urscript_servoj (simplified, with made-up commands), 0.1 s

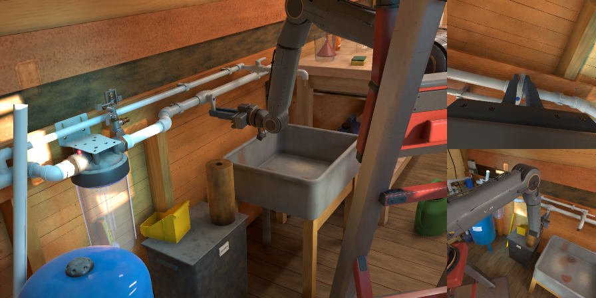R joints -28 68 98 -19 -76 -2, 709 449 864, 70 72 -1, -71 69 -12, 18. Torso joints 661. Camera -870 645 1372, 91 -13 -39, -17 -98 -6
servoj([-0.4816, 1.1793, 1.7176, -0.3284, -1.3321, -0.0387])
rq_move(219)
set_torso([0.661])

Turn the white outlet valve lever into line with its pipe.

servoj([-0.4671, 1.1739, 1.7142, -0.3340, -1.3223, -0.2145])
rq_move(255)
